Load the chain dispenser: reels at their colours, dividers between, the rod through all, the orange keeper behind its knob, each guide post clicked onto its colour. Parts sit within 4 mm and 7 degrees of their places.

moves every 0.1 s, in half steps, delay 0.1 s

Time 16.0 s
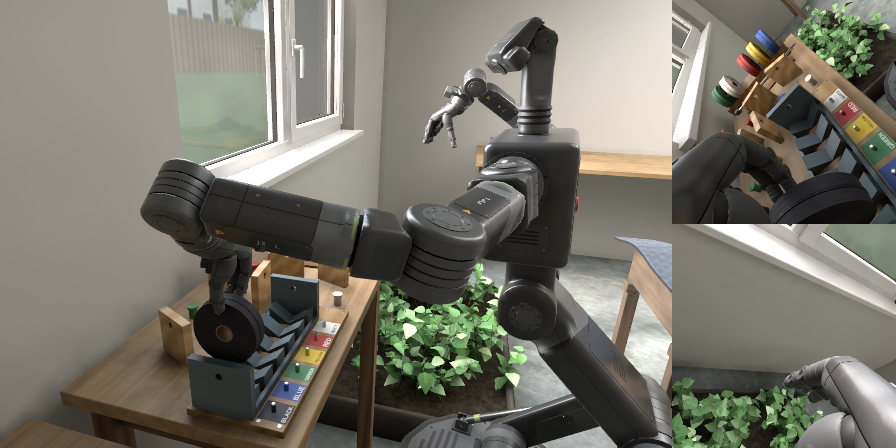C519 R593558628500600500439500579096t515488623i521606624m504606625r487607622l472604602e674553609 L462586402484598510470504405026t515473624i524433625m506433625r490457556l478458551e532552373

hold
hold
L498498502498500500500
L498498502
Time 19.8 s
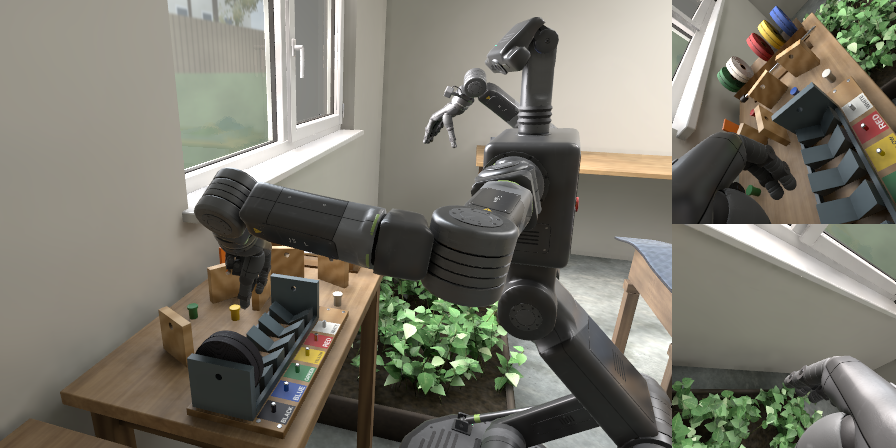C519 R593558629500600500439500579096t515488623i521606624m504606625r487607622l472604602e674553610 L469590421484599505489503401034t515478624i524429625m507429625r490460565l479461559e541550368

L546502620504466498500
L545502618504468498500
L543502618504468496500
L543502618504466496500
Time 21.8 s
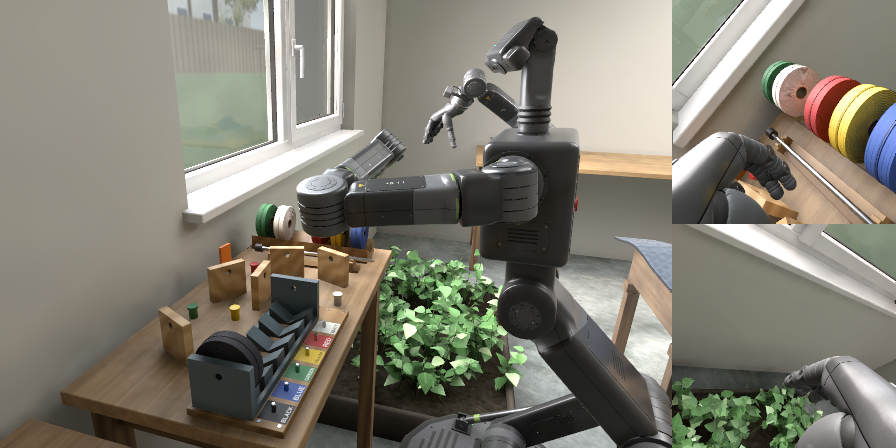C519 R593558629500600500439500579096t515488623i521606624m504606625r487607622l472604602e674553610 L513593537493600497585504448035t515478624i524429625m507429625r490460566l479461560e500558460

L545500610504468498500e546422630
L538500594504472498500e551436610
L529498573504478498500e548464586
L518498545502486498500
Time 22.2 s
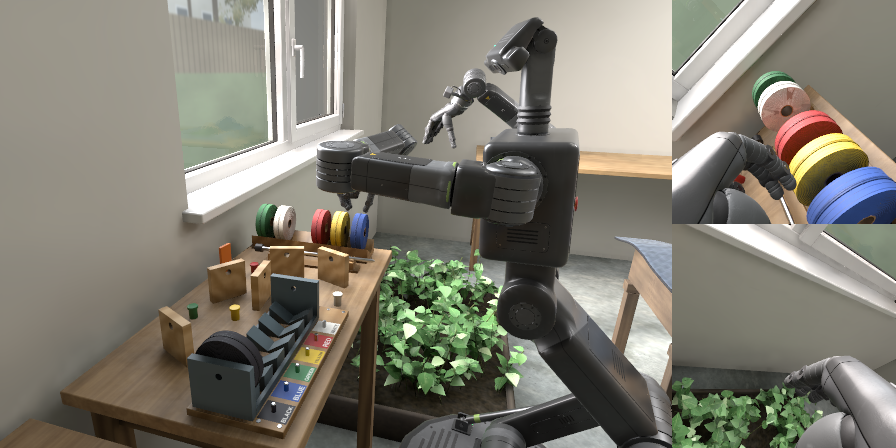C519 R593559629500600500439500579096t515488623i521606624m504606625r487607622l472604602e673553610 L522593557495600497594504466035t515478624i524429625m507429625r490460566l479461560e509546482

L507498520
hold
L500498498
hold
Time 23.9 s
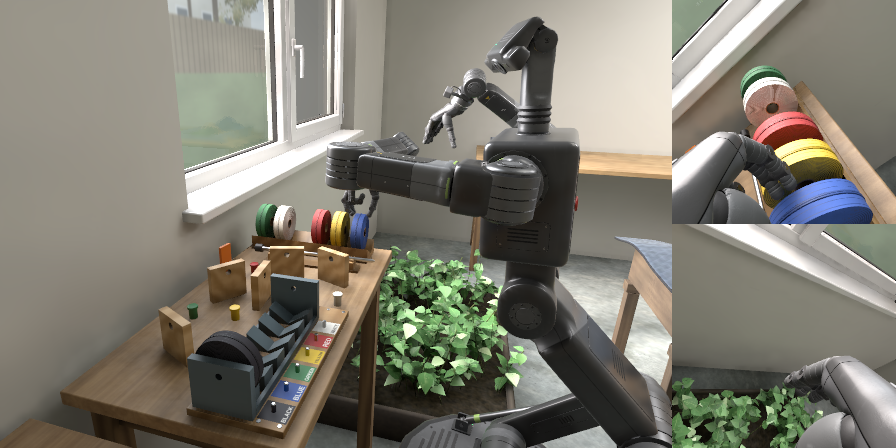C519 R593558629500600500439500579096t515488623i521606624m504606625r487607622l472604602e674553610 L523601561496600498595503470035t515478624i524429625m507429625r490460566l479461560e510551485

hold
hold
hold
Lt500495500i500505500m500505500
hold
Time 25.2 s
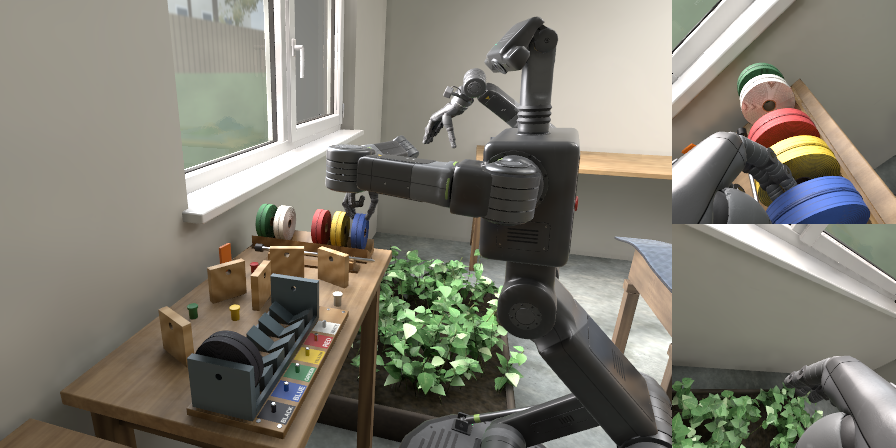C519 R593558629500600500439500579096t515488623i521606624m504606625r487607622l472604602e674553610 L523602561496600498595503470026t515474624i524433625m506433625r490460562l479461556e510551485

Lt501487497r500500497l500500498
hold
Lr500499497l500499498
L500494498
L500474498
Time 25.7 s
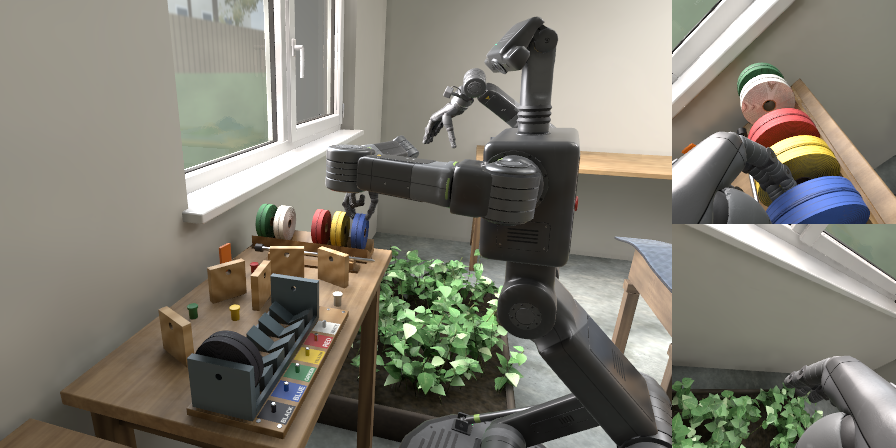C519 R593558629500600500439500579096t515488623i521606624m504606625r487607622l472604602e674553610 L523602561496600498595503470026t515474624i523433625m506433625r491460558l479460553e510551485

L498448494500502500500r499499499l500499499
L493422480500506500500e493450484
L486408463500510500500e484422459
L475418433500518500500t500487497r500498499l500499499e471426425
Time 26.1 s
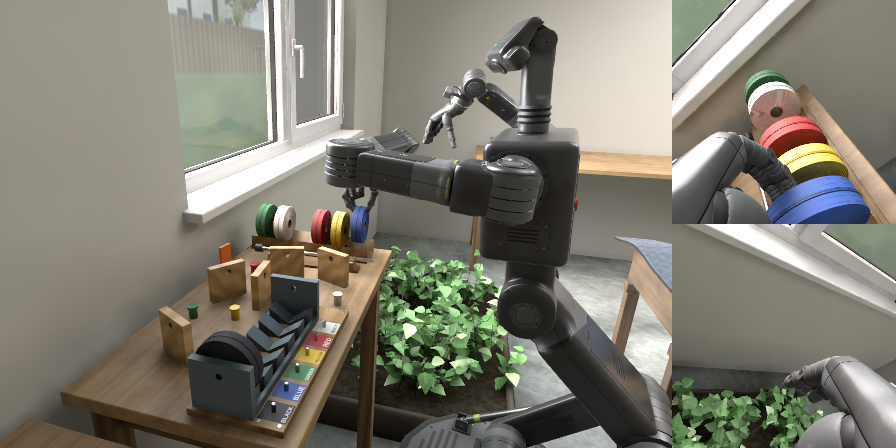C519 R593559629500600500439500579096t515488623i521606624m504606625r487607622l472604602e674553610 L523594560496600498595503468026t515474624i523433625m506433625r490459557l478459552e509546484

L466440409500526500500e459454394
L457466392500532500500e454484368
L455480386500534500500e459498354
L457488386500534498500e471514351
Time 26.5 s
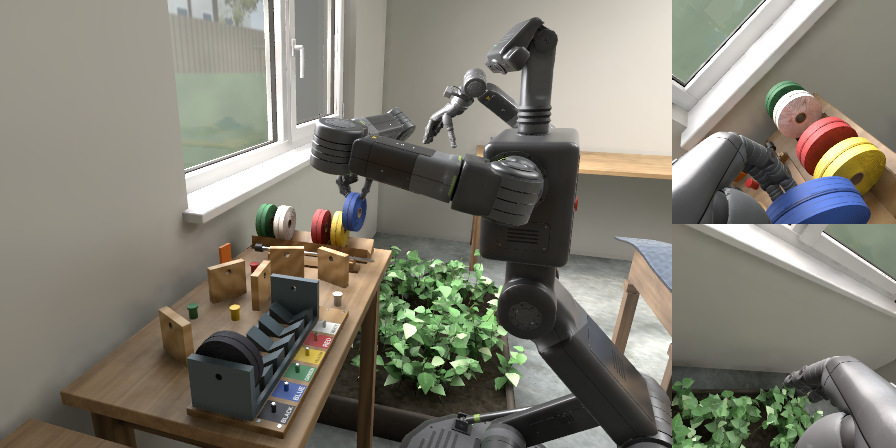C519 R593558629500600500439500579096t515488623i521606624m504606625r487607622l472604602e673553610 L517582545495600499589504454026t514474624i523433625m506433625r490457556l478458551e502536464

L457490388500534498500e483530349
L457488388500534500500
L455490386498534500500
L455488386498534500500
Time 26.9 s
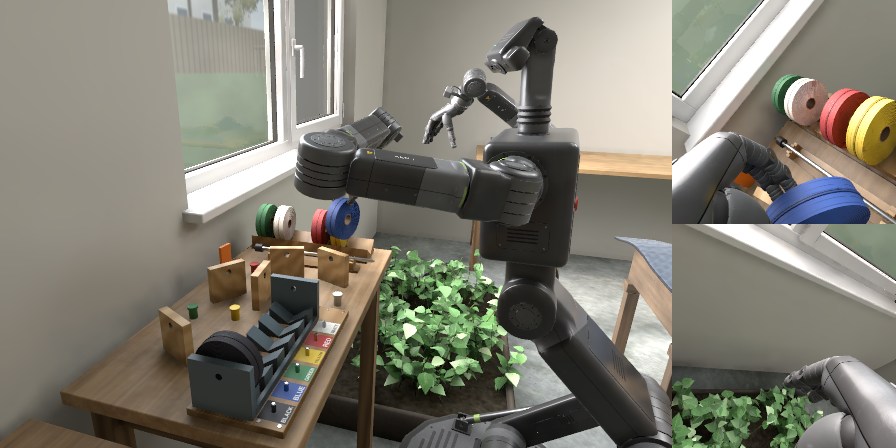C519 R593558629500600500439500579096t515488623i521606624m504606625r487607622l472604602e674553610 L508580524495600500576504435026t514474624i523433625m506433625r490457556l478458551e498541434

L455488386500534500500
L455488386500534500500
L455490386500534500500
L455490388500534500500
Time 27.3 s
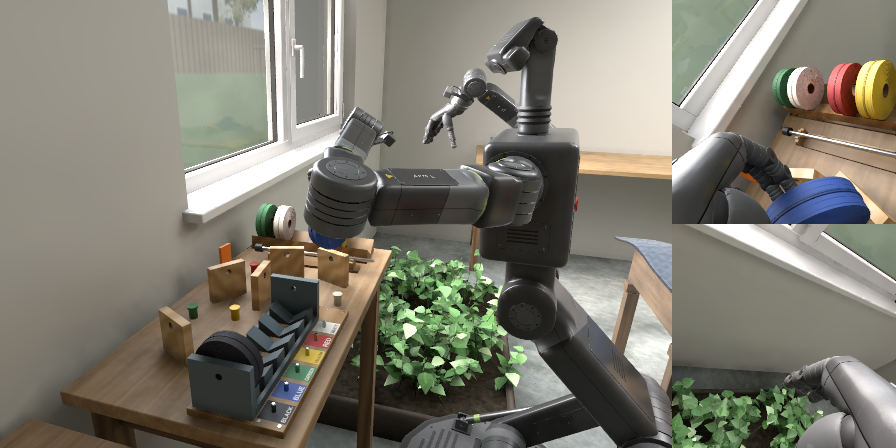C519 R593558629500600500439500579096t515488623i521606624m504606625r487607622l472604602e674553609 L500578502495600501559504420026t514474624i523433625m506433625r490457556l478458551e506546404

L455488386500534500500
L455488386500534500500
L453488386498536500500
L453490388498536500500
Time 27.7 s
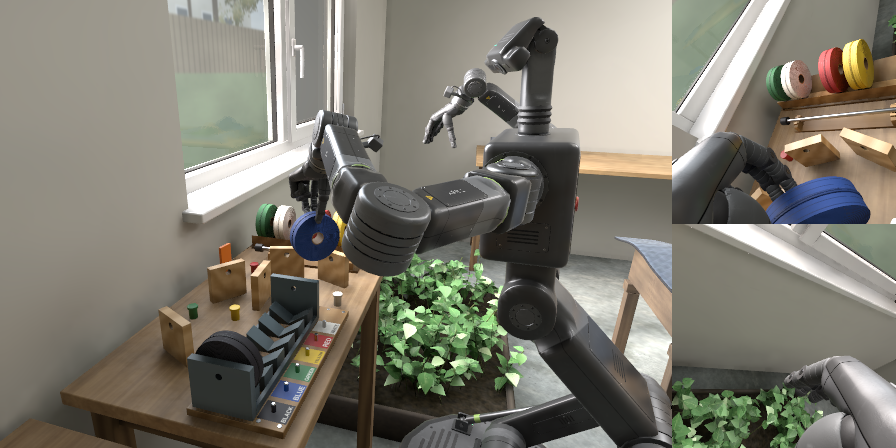C519 R593558629500600500439500579096t515488623i521606624m504606625r487607622l472604602e674553609 L491576480496600502540504408026t514474624i523433625m506433625r490457556l478458551e520549384

L453490388498536500500
L455490390500534500500
L455490390500534500500
L455490390500534500500
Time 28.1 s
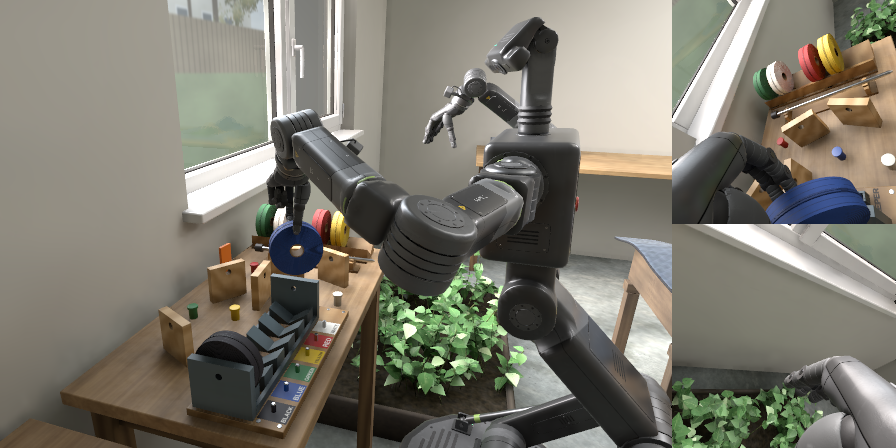C519 R593558629500600500439500579096t515488623i521606624m504606625r487607622l472604602e674553609 L483574458496600503518504402026t514474624i523433625m506433625r490457556l478458551e530550375

L455490390498536500500
L455490390498536500500
L455492390498534500500
L455506392498534500500e481496513
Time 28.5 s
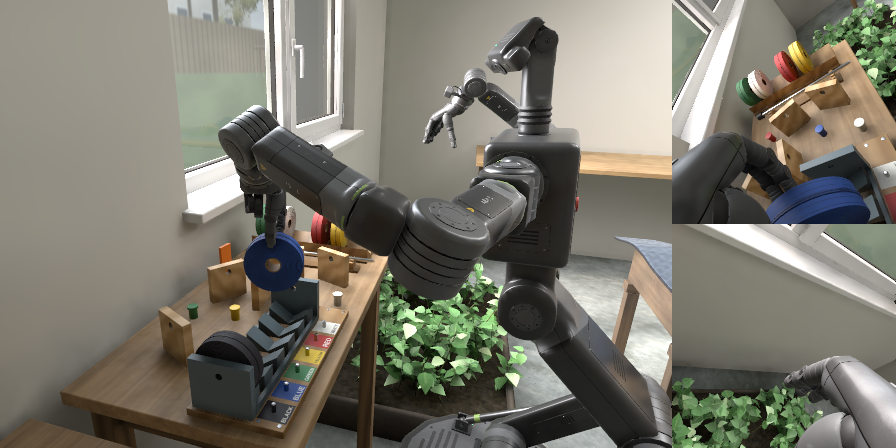C519 R593558629500600500439500579096t515488623i521606624m504606625r487607622l472604602e674553609 L474572437497600504495504400026t514474624i523433625m506433625r490457556l478458551e532551374

L457524398498532500500e477496515
L464554420498526500500e483500513
L475576443498518500500
L487576473496512500500
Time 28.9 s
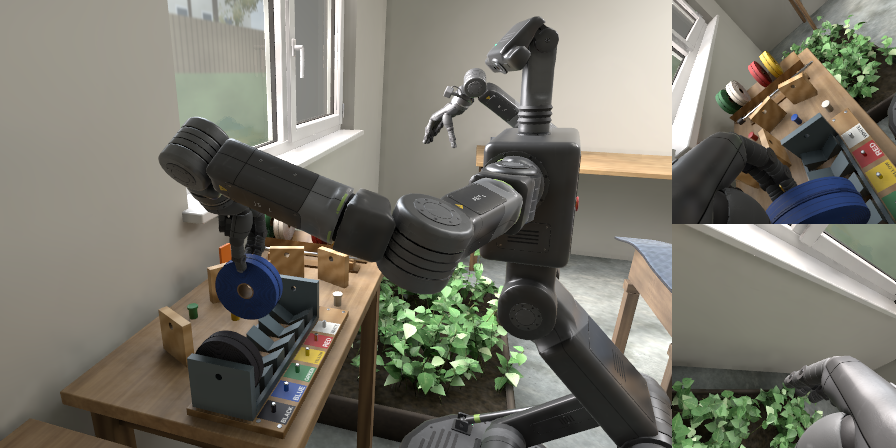C519 R593558629500600500439500579096t515488623i521606624m504606625r487607622l472604602e674553610 L466578416498600505474505404026t514474624i523433625m506433625r490457556l478458551e528551376

L493562488
L498534500
L500512500
L500500502500500502500
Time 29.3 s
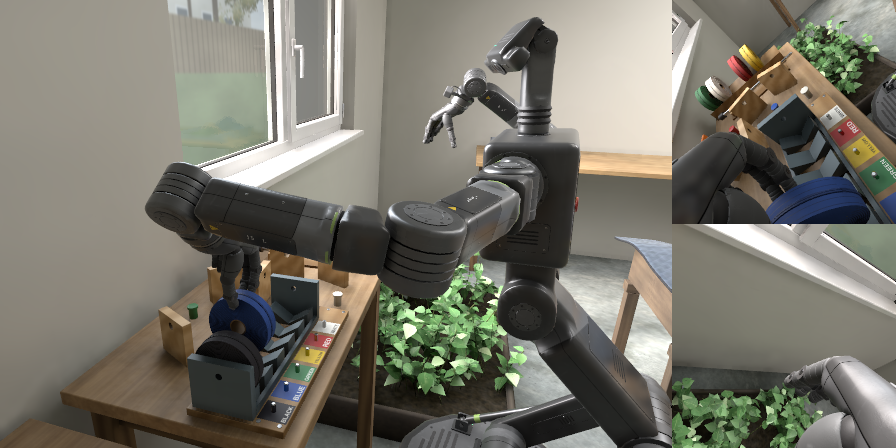C519 R593558629500600500439500579096t515488623i521606624m504606625r487607622l472604602e674553610 L465589413498600504470503405026t514474624i523433625m506433625r490457556l478458551e528552376

hold
hold
L500514502
L500532502498498500500
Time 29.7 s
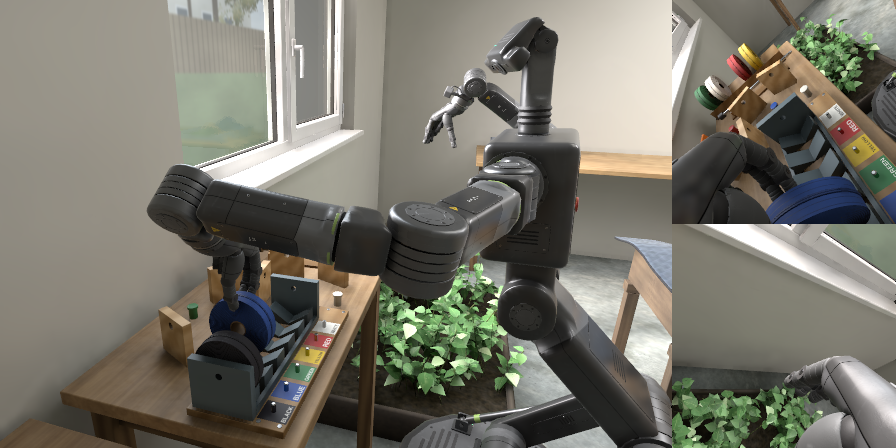C519 R593558629500600500439500579096t515488623i521606624m504606625r487607622l472604602e674553610 L465589413497600504470503405026t514474624i523433625m506433625r490457556l478458551e529552376

L500544502
L500544502
L500538502
L500528500
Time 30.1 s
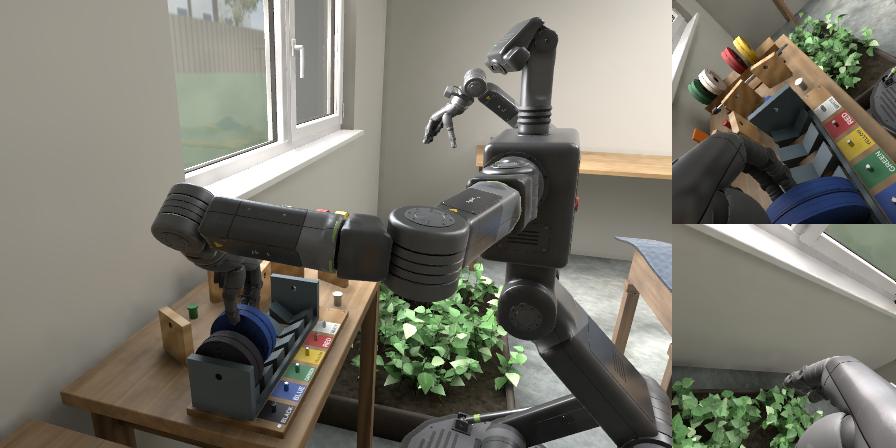C519 R593558629500600500439500579096t515488623i521606624m504606625r487607622l472604602e674553610 L465597413498600503470502404026t514474624i523433625m506433625r490457556l478458551e529553376

L498514500
hold
hold
hold
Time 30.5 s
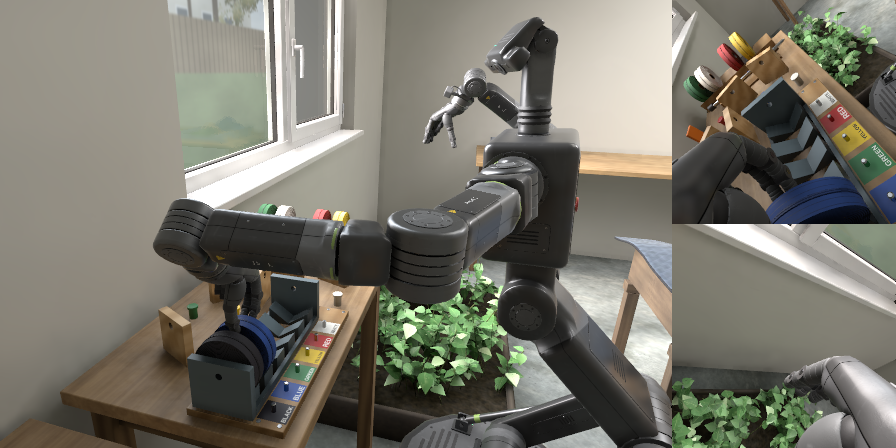C519 R593558629500600500439500579096t515488623i521606624m504606625r487607622l472604602e674553610 L465600413497600504471503404026t514474624i523433625m506433625r490457556l478458551e529553376

hold
L500498502
L500498504
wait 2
Lt502487497
hold
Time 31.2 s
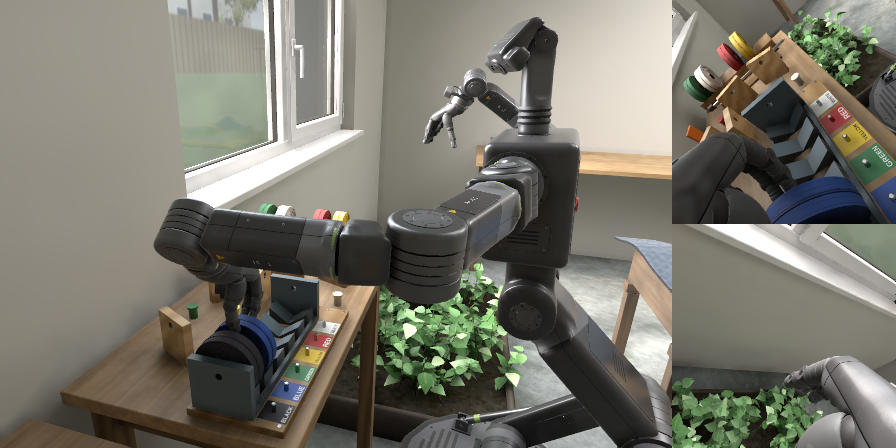C519 R593558629500600500439500579096t515488623i521606624m504606625r487607622l472604602e674553610 L465600413497600503471503404026t514474624i523433625m506433625r490457556l478458551e529553376

hold
L500500502t501493499i500503500m500503499
Lt499500500i500501500m500500501
Lt500501500i500499500m500499500
L498502500t500501500i500498500m500498500
Lt500502500i500497500m500498500
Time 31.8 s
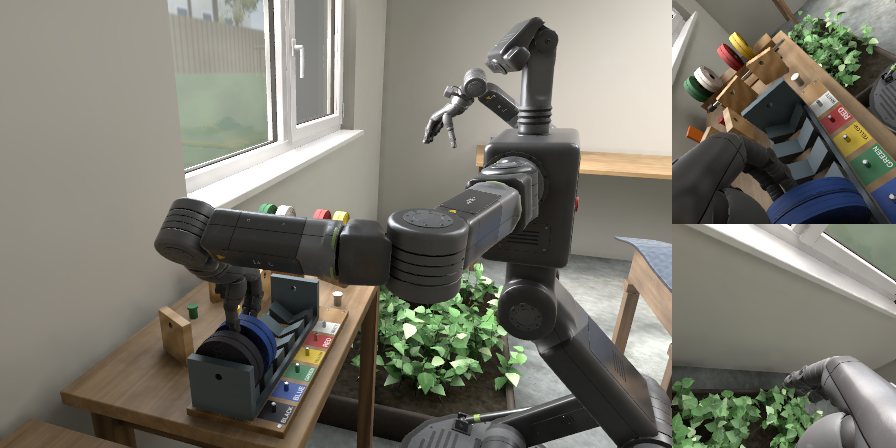C519 R593558629500600500439500579096t515488623i521606624m504606625r487607622l472604602e674553610 L465600414497600504471503404029t515476625i524432626m507432626r490457556l478458551e529553376

Lt500502500i500497500m500497500
hold
L500498502t500500499i500501500m500499500r500502502l500501502
L500482502t500502500i500499500m500498500
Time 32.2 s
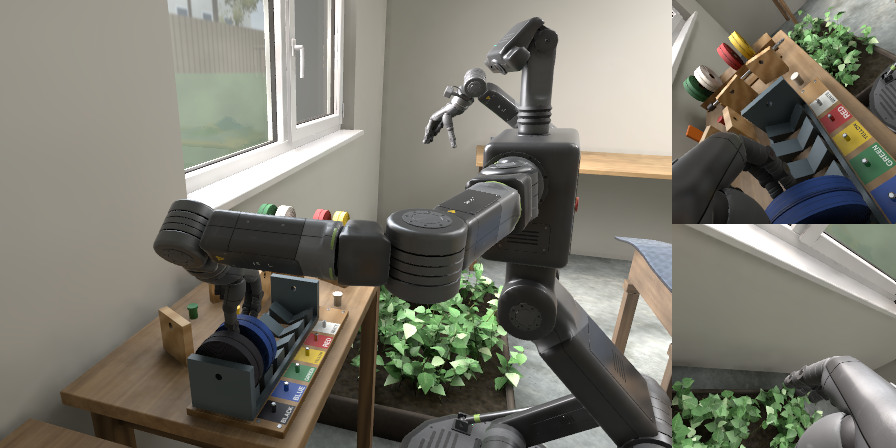C519 R593558629500600500439500579096t515488623i521606624m504606625r487607622l472604602e674553610 L464601413497600503471503404033t514477624i524429626m507429626r490457556l478458551e529554376

L500458504498498500500r500501502
L499446530500490500500i500498500r500500503l501501502
L497448564500478500500r500501504l501501504
L496464596500468500500l500500503
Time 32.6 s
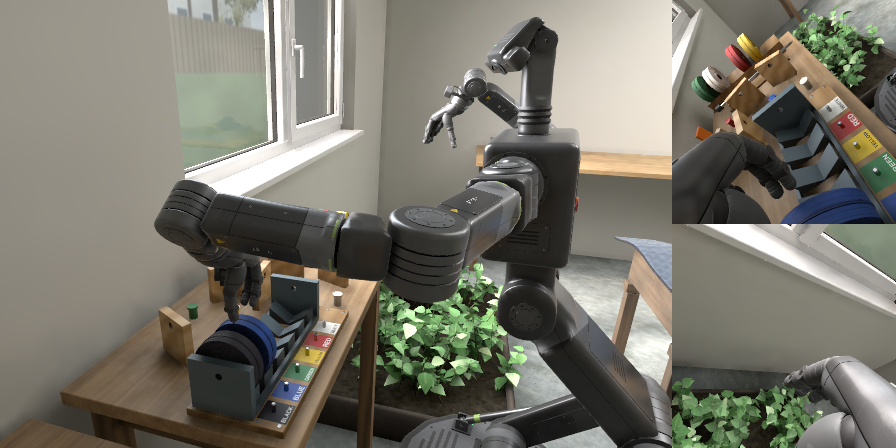C519 R593558628500600500439500579096t515488623i521606624m504606625r487607622l472604602e674553610 L464593417497600503475502403036t514479624i524428626m507427626r490459559l478460554e529553376

L495478612502460502500l500500503
L495490618502458502500t501500500r500500502
L493494616502458502500r500500502
L493496618502458500500r500500502l500500501
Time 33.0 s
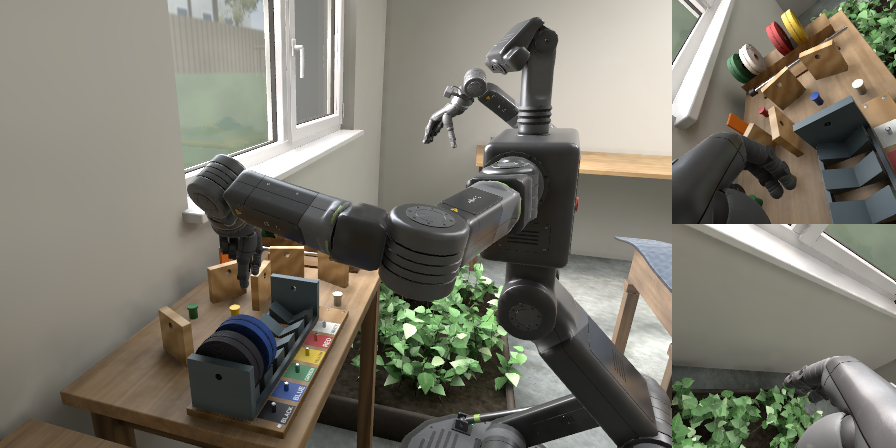C519 R593558629500600500439500579096t515488623i521606624m504606625r487607622l472604602e674553610 L463589441496600502504502400037t515479624i524428626m507427626r490460563l478460557e528553377

L493496620504458500500r500500502e471494523
L495496620502458502500r500500502l501500501
L495494618502458502500r500500502
L495494618502458502500
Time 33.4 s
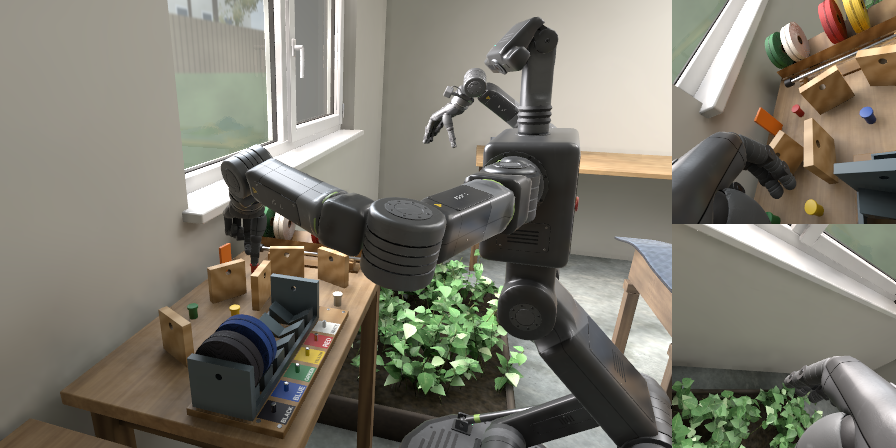C519 R593558629500600500439500579096t515488623i521606624m504606625r487607622l472604602e674553610 L462589461495600502528503404037t515479624i524428626m507427626r490460565l478460558e523552381

L495494618502456502500l500501501
L493494618502456502500
L495496618502456502500
L493496620502458502500
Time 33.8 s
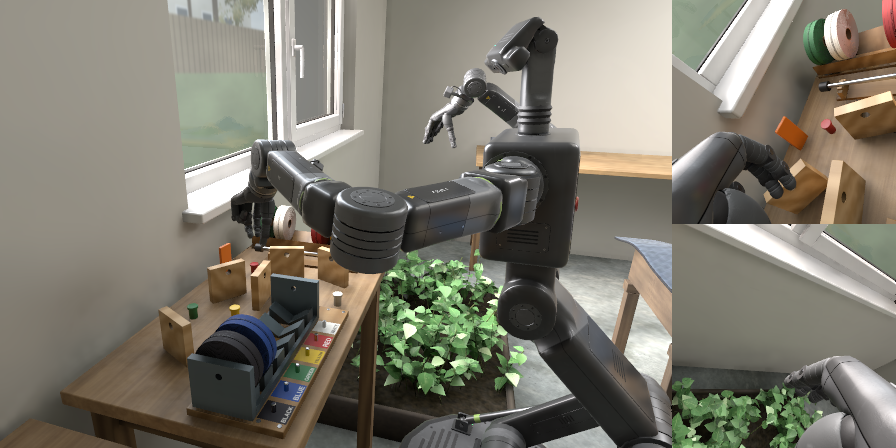C519 R593558629500600500439500579096t515488623i521606624m504606625r487607622l472604602e674553609 L461588486493600501556504417037t515479624i524428626m507427626r490460566l479461559e511551396

L495494620502458502500e445484603
L493494618504456502500
L493494616502456502500
L495494616502456500500
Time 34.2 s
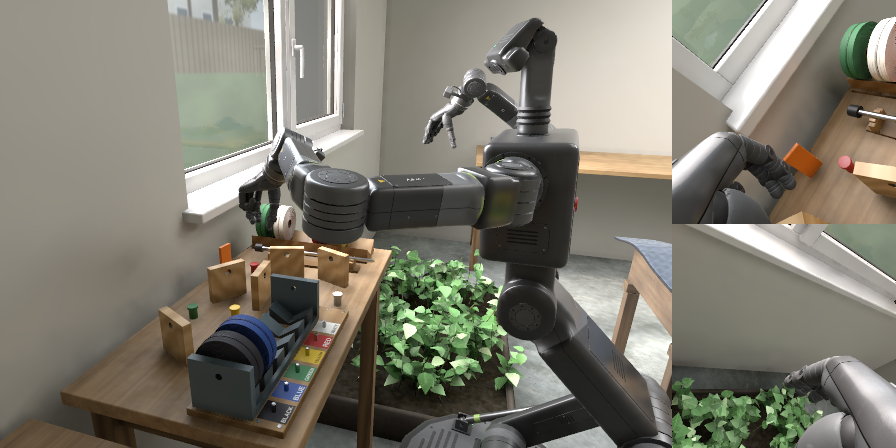C519 R593558629500600500439500579096t515488623i521606624m504606625r487607622l472604602e674553610 L460587507492600500575506434037t515479624i524428626m507427626r490460566l478461560e503549411

L495494616502458500500
L495494616502458502500e486484643
L495494616502458502500e499484648
L495494614502458502500e513484648
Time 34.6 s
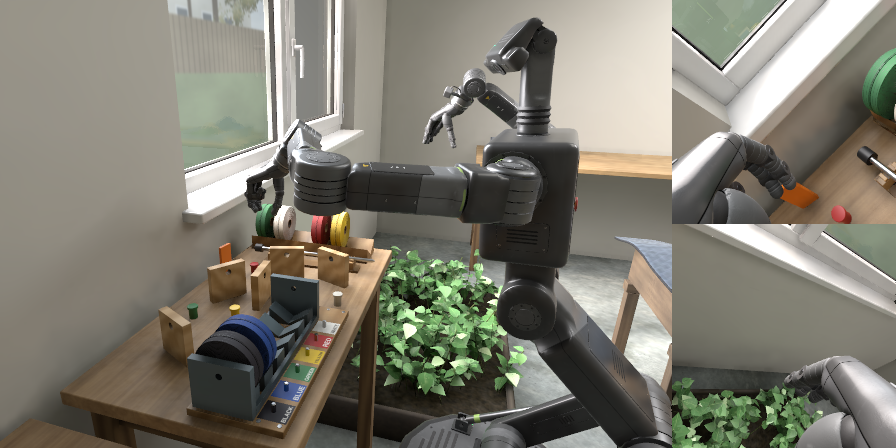C519 R593558629500600500439500579096t515488623i521606624m504606625r487607622l472604602e674553610 L459587530493600499590506457037t515479624i524428626m507427626r490460566l478461560e497547437

L497496608502460502500
L498494592502466502500
L499496568500474502500
L498496538500484502500
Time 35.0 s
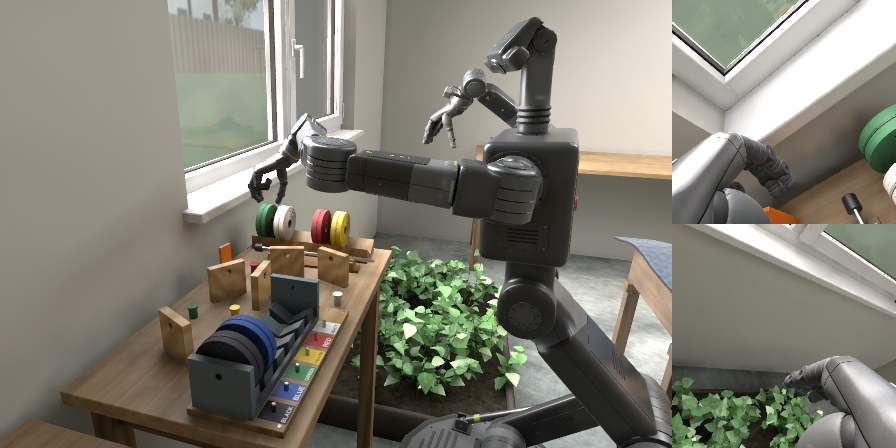C519 R593559629500600500439501579096t515488623i521606624m504606625r487607622l472604602e674553610 L458586551493600497598507483037t515479624i524428626m507427626r490460566l478461560e503545470

L499498514
hold
hold
hold
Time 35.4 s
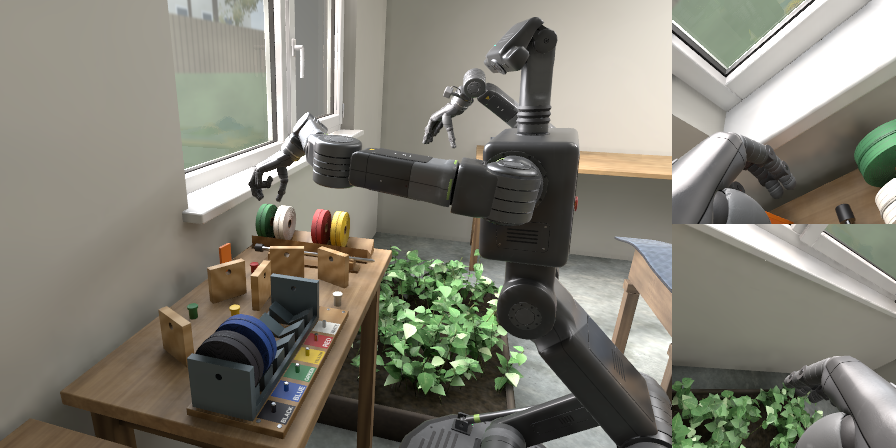C519 R593558629500600500439500579096t515488623i521606624m504606625r487607622l472604602e674553610 L458586553492600497599508486037t515479624i524428626m507427626r490460566l478461560e504545473

hold
hold
L502496496
hold
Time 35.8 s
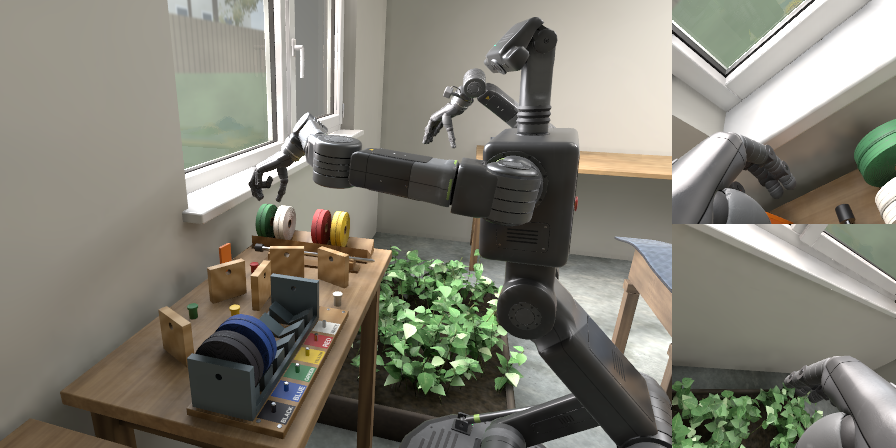C519 R593559629500600500439500579096t515488623i521606624m504606625r487607622l472604602e674553610 L458586553492600497599508486037t515479624i524428626m507427626r490460566l478461560e504545473

hold
hold
B502500498
B511503486
B525506468
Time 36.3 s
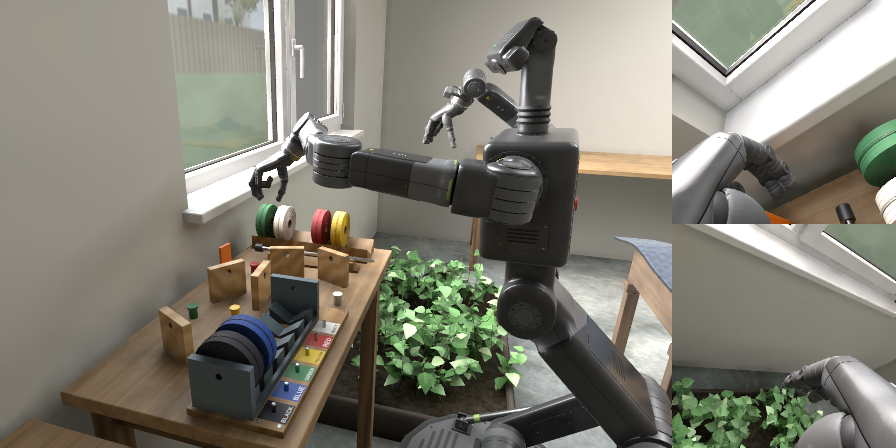C519 R593558629500600500439500579096t515488623i521606624m504606625r487607622l472604602e674553610 L458586553492600497599508486037t515479624i524428626m507427626r490460566l478461560e504545473

B537509453
L488508501 B541510449
B536509457
B523505473
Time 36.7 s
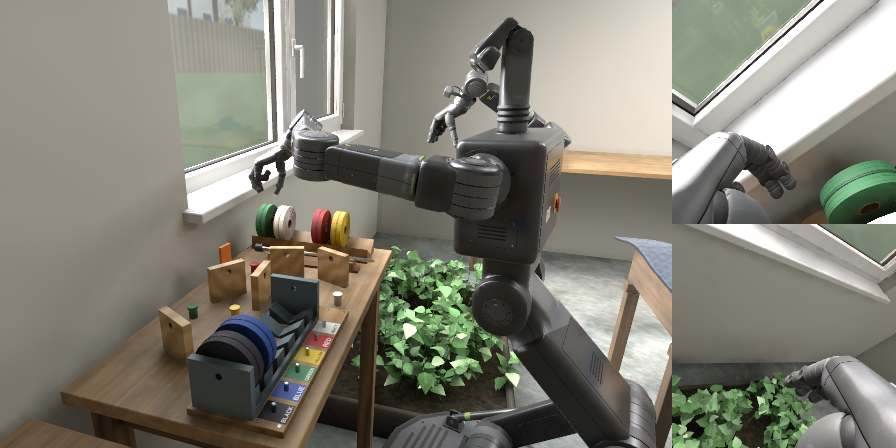C519 R596558634500600500449500586096t515488623i521606624m504606625r487607622l472604602e674553605 L454586575492600498596508474037t515479624i524428626m507427626r490460566l478461560e490545490

hold
hold
hold
hold
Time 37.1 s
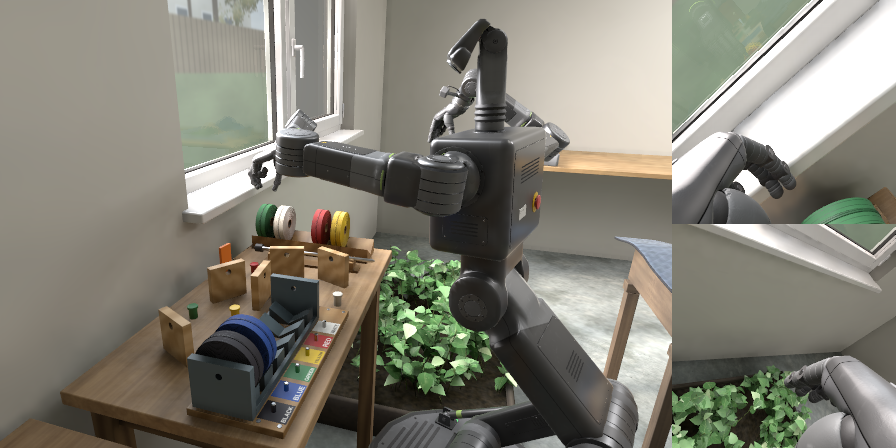C519 R598558636500600500453500588096t515488623i521606624m504606625r487607622l472604602e675553603 L453586584491600498595508470037t515479624i524428626m507427626r490460566l478461560e484544497

hold
hold
hold
hold
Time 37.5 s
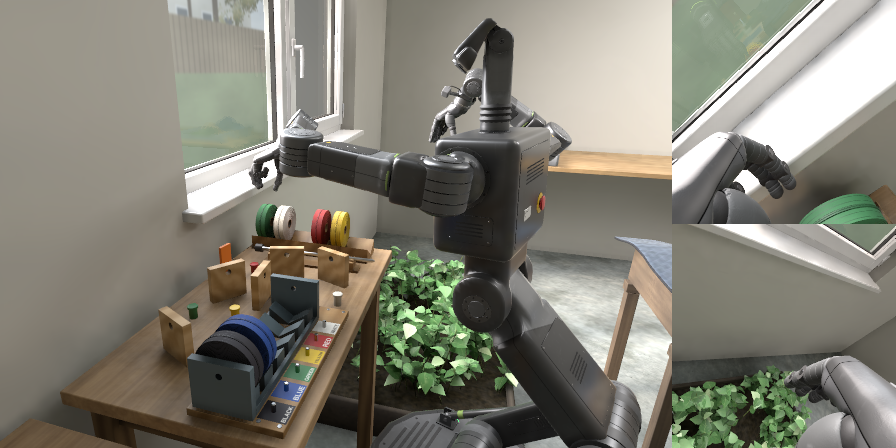C519 R598559636501600500453501588096t515488623i521606624m504606625r487607622l472604602e674553603 L452586584492600498595508470037t515479624i524428626m507427626r490460566l478461560e484545497

hold
hold
hold
L500522498
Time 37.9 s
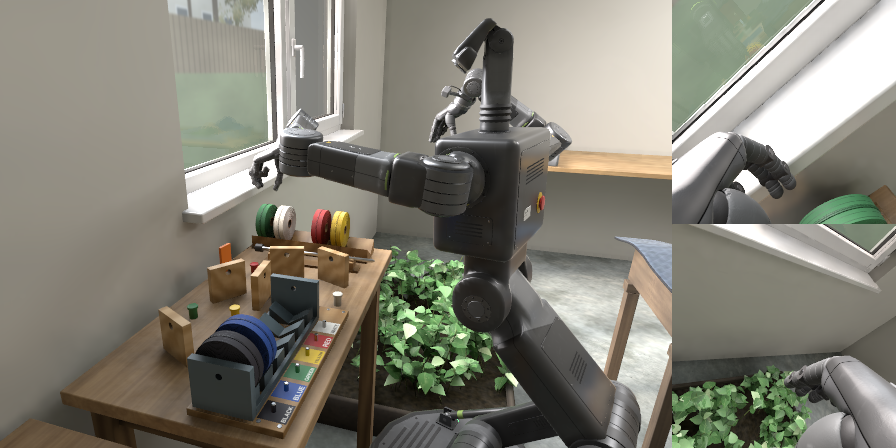C519 R598558636500600500453500588096t515488623i521606624m504606625r487607622l472604602e674553603 L453586584491600499595508470037t515479624i524428626m507427626r490460566l478461560e484545497

L499544496
L499560496
L499558496
L500552498
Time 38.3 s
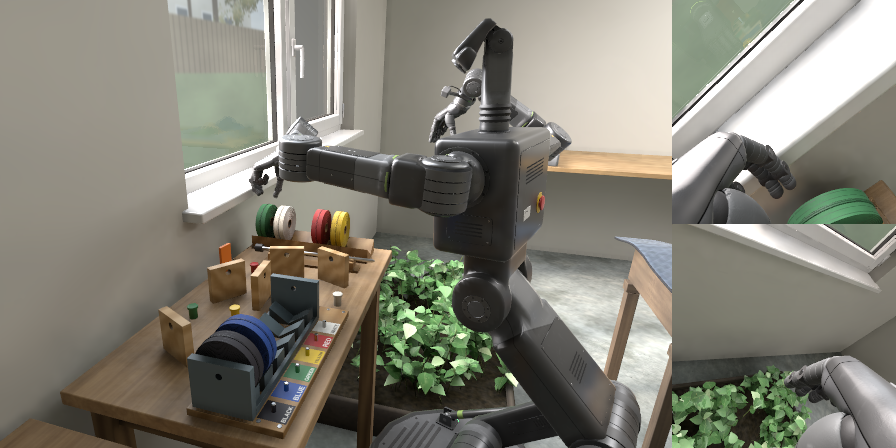C519 R598559636500600500453500588096t515488623i521606624m504606625r487607622l472604602e674553603 L452594584491600498595508470037t515479624i524428626m507427626r490460566l478461560e484550497

L499542496502500500500
L500524498
L499510496
Lm500499499
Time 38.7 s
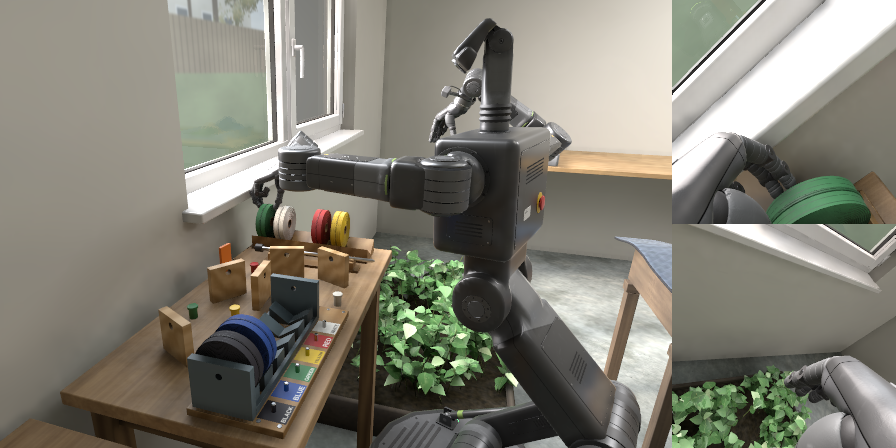C519 R598558636500600500453500588096t515488623i521606624m504606625r487607622l472604602e674553603 L452602583491600499595508470037t515479624i524428626m507428626r490460566l478461560e483554496

hold
hold
Lt500499500i500501500m499499500
Lt500495500i500506500m500504501
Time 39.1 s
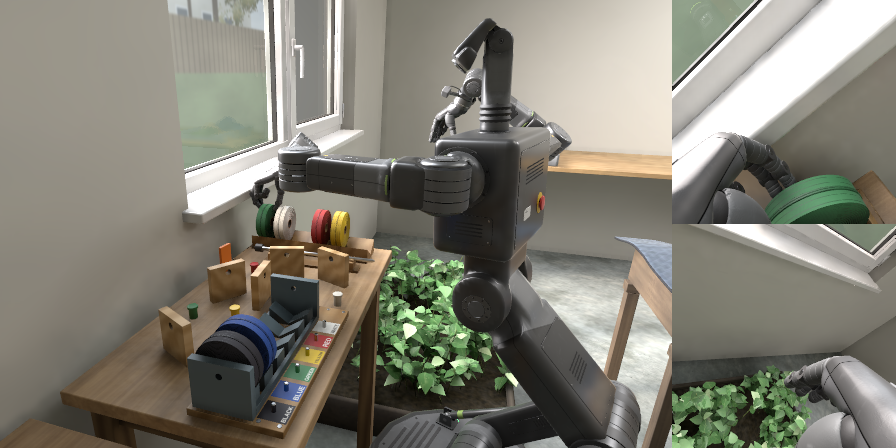C519 R598558636500600500453500588096t515488623i521606624m504606625r487607622l472604602e674553603 L453602583491600499595508470036t515479624i524428626m507428625r490460566l478461560e483554496

hold
Lt500495500i500506500m500505500
Lt499500500i500501500m500506500
Lt500499500i500502500m500501500
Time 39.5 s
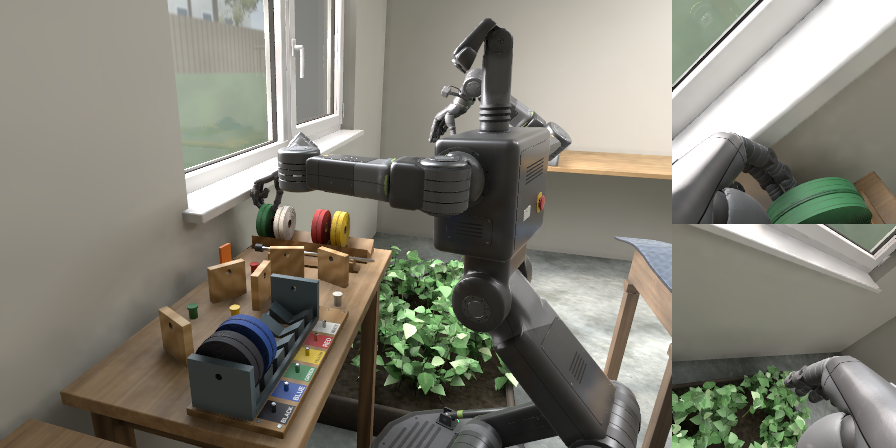C519 R598558636500600500453500588096t515488623i521606624m504606625r487607622l472604602e674553603 L452602583492600499595508470028t515476625i524433626m506433626r490460566l478461560e483554496

Lt500493499i500504499m500502499r500500499
Lt501487497i499506498m500503498r500500497l501500497
Lt501485496i499507498m500506498
Lr500500497
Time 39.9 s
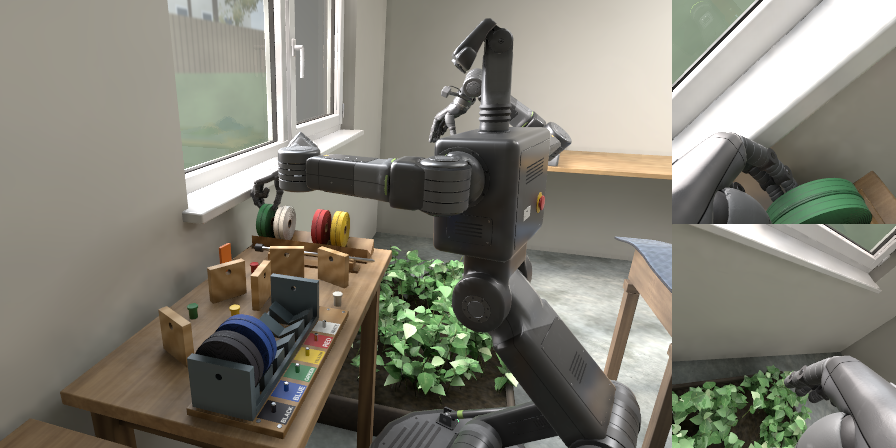C519 R598559636500600500453500588096t515488623i521606624m504606625r487607622l472604602e674553603 L452602583492600499595508470026t515474625i524434625m507433625r490460564l479461558e483554496

Li499508498m499507498r500500497l501500498
Lr500500497l501500498
Lr500500497l500500498
Lt502486497r500500497l500500498
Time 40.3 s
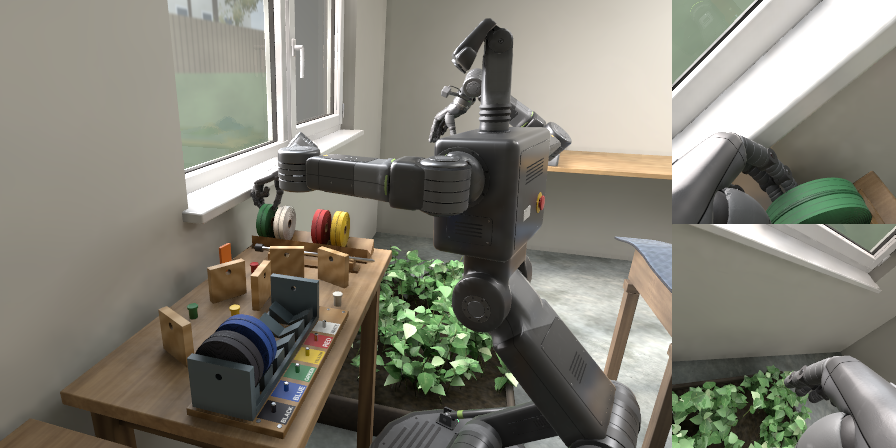C519 R598558636500600500453500588096t515488623i521606624m504606625r487607622l472604602e674553603 L452602583492600499595508470026t515474624i524434625m506434625r490460560l479461555e483554496

hold
Lr500499498l500499498
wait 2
L499472496r499499499l500499499
L499444496e500466500
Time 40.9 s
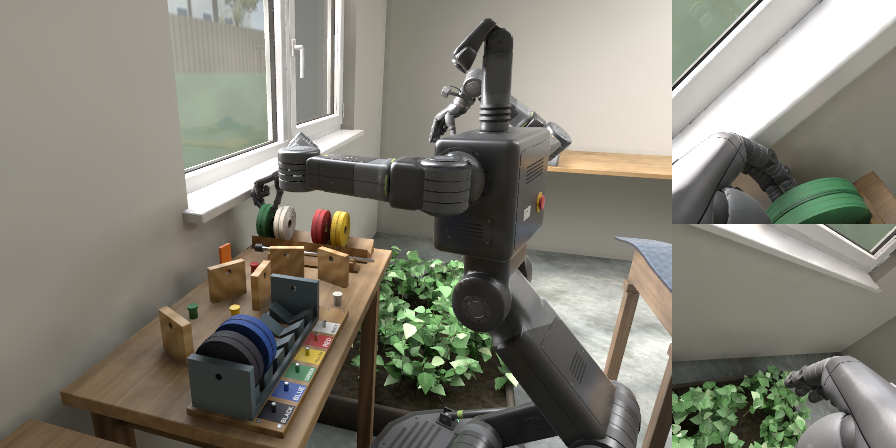C519 R598559636500600500453500588096t515488623i521606624m504606625r487607622l472604602e674553603 L452602583492600499595508470026t515474624i524434625m506434625r490459558l479460552e483553496

L501406494e500448502
L502390489500504500500r500499499l500499499e500440492
L501384467500512500500
L499398441500522500500
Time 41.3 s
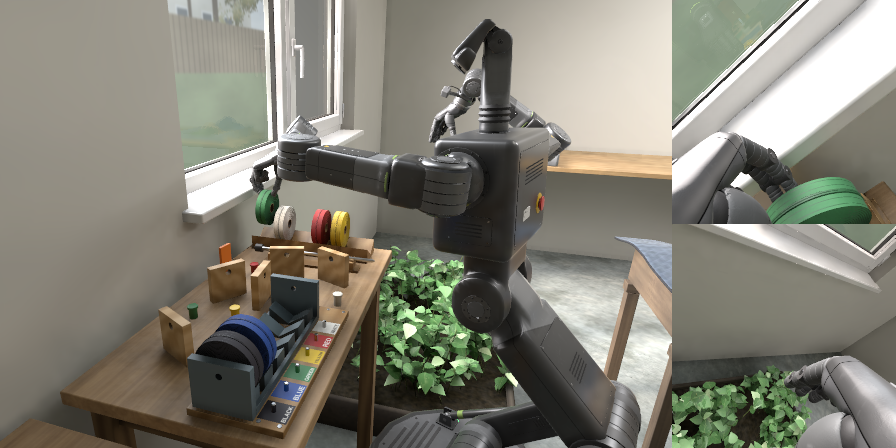C519 R598558636500600500453500588096t515488623i521606624m504606625r487607622l472604602e674553603 L452587583491600499595508469026t515474625i524434625m506434625r490458557l478459551e483546495

L499434410500532500500
L497466392500540500500
L497492384500542500500
L499502384500544498500e471514355
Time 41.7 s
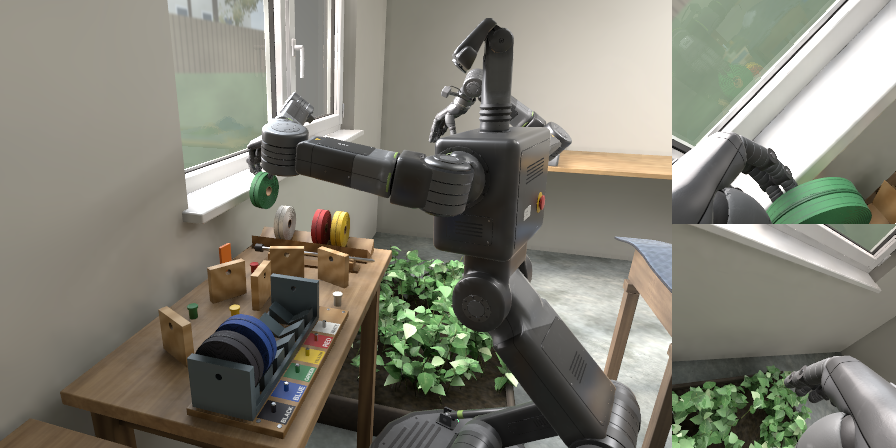C519 R598558636500600500453501588096t515488623i521606624m504606625r487607622l472604602e674553603 L452573566491600501585508448026t515474625i524434625m506434625r490458556l478458551e474541470

L502506385500544498500
L499508384500544498500
L499510384500544498500
L497508384500544500500
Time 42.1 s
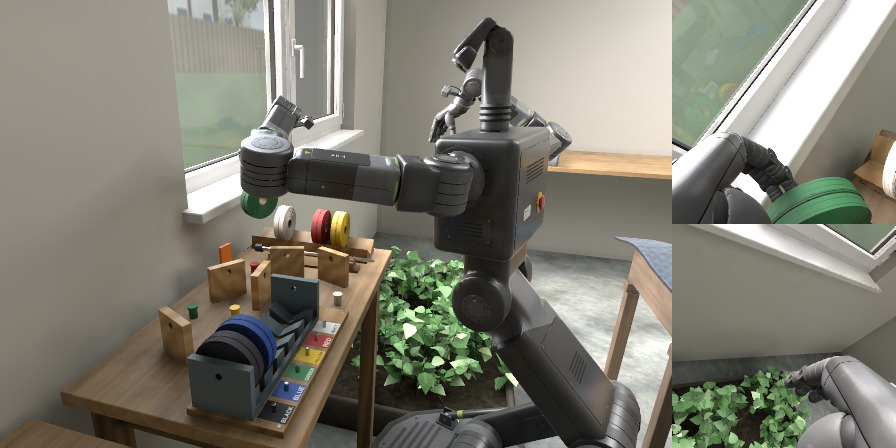C519 R598558636500600500453500588096t515488623i521606624m504606625r487607622l472604602e675553603 L452574546492600503569508428026t515474625i524434625m506434625r490458556l478458551e471544449

L497506384500544500500
L497508384500544498500
L497508384500544498500
L498508386500544500500
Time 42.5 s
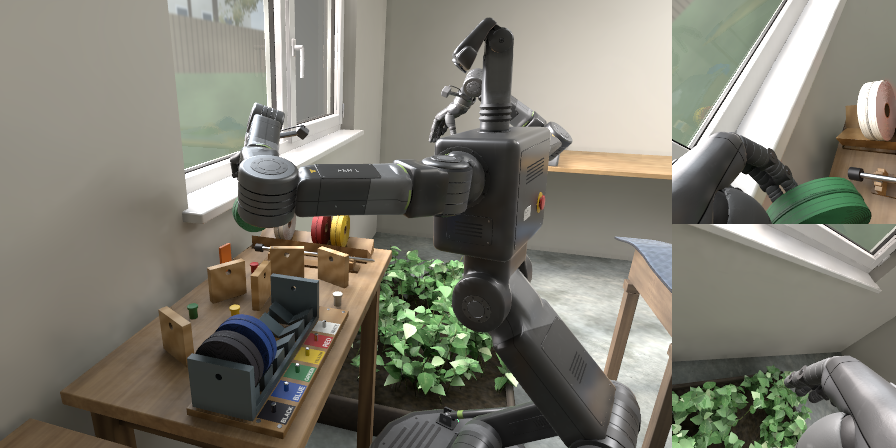C519 R598558636500600500453500588096t515488623i521606624m504606625r487607622l472604602e675553603 L452576522493600506542508410026t515474625i524434625m506434625r490458556l478458551e478550419

L498508386500544500500
L498506386500544500500
L495506384498544498500
L496508386498544498500
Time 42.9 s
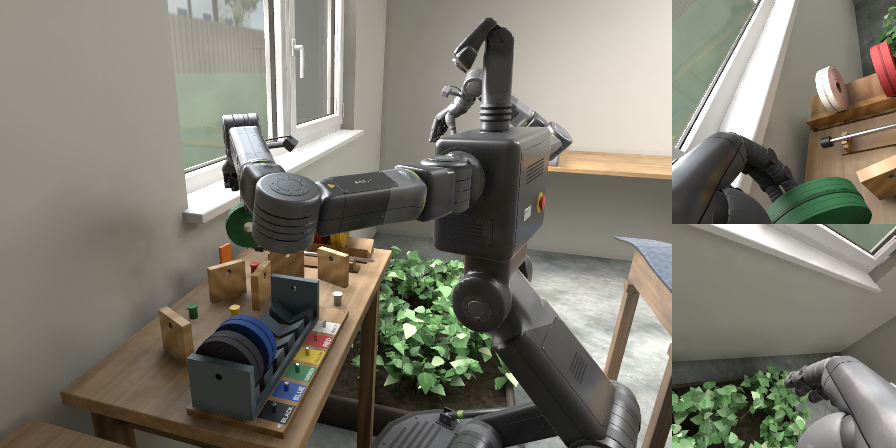C519 R598558636500600500453500588096t515488623i521606624m504606625r487607622l472604602e675553603 L452578499495600508515509401026t515474625i524434625m506434625r490458556l478458551e488551403

L496508388500544500500
L498508388500544500500
L498508388500544500500
L498508388498544498500t500486496r500499499
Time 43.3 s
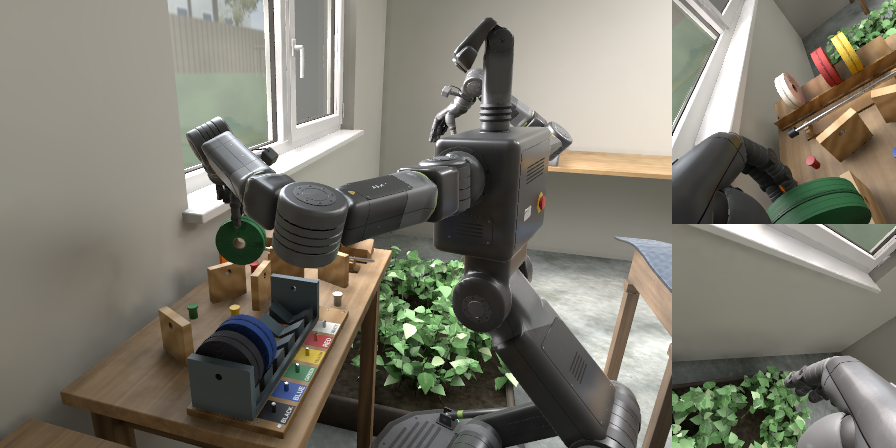C519 R598558636500600500453500588096t515488623i521606624m504606625r487607622l472604602e675553603 L451579480497600509490508401026t515474625i524434625m506434625r490458556l478458551e495551395

L496510388498544498500
L496510396498542500500
L498520423498532500500
L498530451498520498500
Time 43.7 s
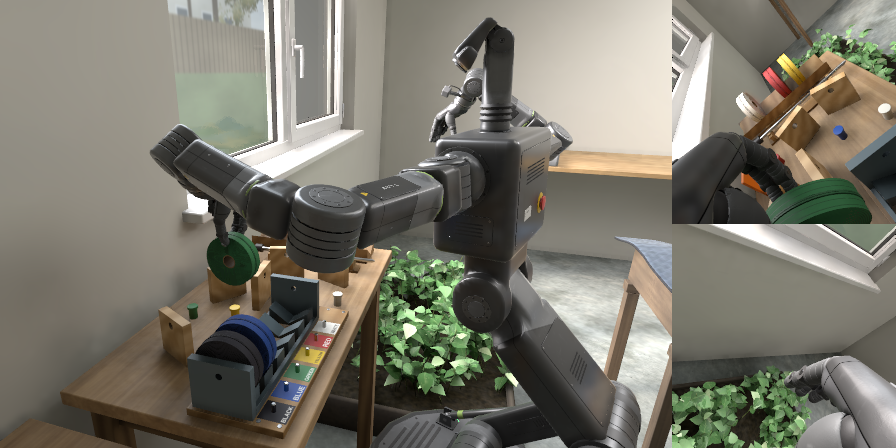C519 R598558636500600500453500588096t515488623i521606624m504606625r487607622l472604602e675553603 L451581459499600509462509408026t514474624i524434625m506434626r490457555l478458551e499551391

L498524480498510498500
hold
hold
hold
